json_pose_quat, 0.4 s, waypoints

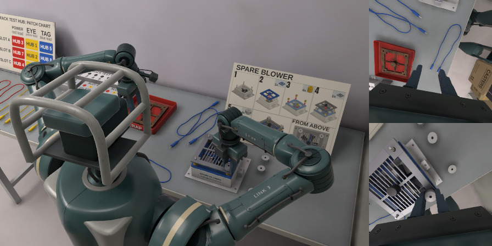R 417 -90 105, 1 1 -100, -19 -98 -1, 24. L 379 279 223, 1 0 -100, -98 -22 0, 42. Base. Camera -224 -486 968, 56 50 -66, 62 -78 -7
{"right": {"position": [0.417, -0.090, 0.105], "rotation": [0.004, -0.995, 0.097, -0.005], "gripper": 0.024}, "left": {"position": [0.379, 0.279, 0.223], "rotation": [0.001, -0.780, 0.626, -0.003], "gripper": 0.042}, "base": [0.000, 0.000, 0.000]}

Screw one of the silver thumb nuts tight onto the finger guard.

{"right": {"position": [0.416, -0.090, 0.107], "rotation": [0.004, -0.996, 0.087, 0.000], "gripper": 0.042}, "left": {"position": [0.378, 0.279, 0.223], "rotation": [0.002, -0.779, 0.627, -0.003]}}
